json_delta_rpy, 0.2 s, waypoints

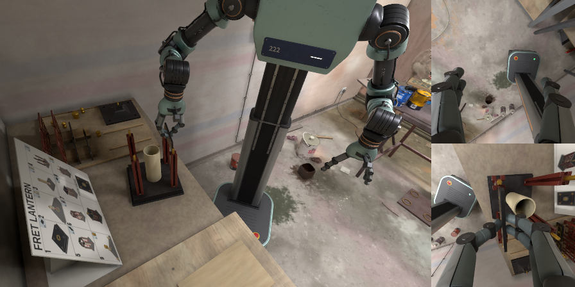R 349 -360 1100, 6 -9 -99, 58 -81 11, 2, tips 0 -9 145, 12 9 146, -12 10 146. L 269 286 1055, 0 0 -100, 0 -100 0, 126, tips 0 75 145, 12 -74 147, -12 -74 147. Base. Camera 966 -84 1669, -73 -12 -67, -26 96 11

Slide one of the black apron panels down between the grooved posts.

{"right": {"position": {"x": 0.0, "y": -0.1, "z": -5.9}, "grip": 0.00, "thumb": {"thumb_x": 0.0, "thumb_y": 8.1, "thumb_z": -4.1}, "index": {"index_x": 0.0, "index_y": -5.9, "index_z": -2.2}, "middle": {"middle_x": 0.0, "middle_y": -5.2, "middle_z": -2.1}}, "left": {"position": {"x": -0.2, "y": -0.2, "z": 0.1}, "rotation": {"roll": 0.0, "pitch": 0.1, "yaw": 0.0}}, "base": {"forward": -0.1, "left": 0.0, "turn_left": 0.0}}
